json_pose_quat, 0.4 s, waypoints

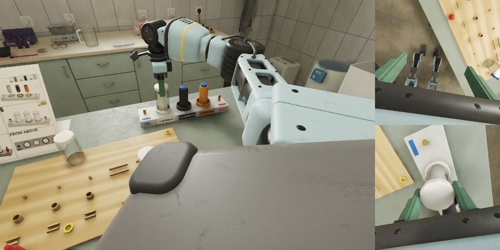R 451 -662 137, -1 1 -100, 52 -86 -1, 55. L 430 -34 318, 0 0 -100, 0 -100 0, 110. Base. Head -70 40. Camera 129 -80 501, 26 -72 -64, -94 -34 0
{"right": {"position": [0.451, -0.662, 0.137], "rotation": [0.005, -0.963, -0.268, 0.003], "gripper": 0.055}, "left": {"position": [0.430, -0.034, 0.318], "rotation": [0.000, -1.000, 0.000, 0.000], "gripper": 0.110}, "base": [0.000, 0.000, 0.000], "head": [-1.221, 0.695]}

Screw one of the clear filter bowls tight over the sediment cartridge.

{"right": {"position": [0.453, -0.662, 0.137], "rotation": [0.001, -0.984, 0.177, 0.007], "gripper": 0.046}, "left": {"position": [0.431, -0.034, 0.318]}, "head": [-1.220, 0.696]}
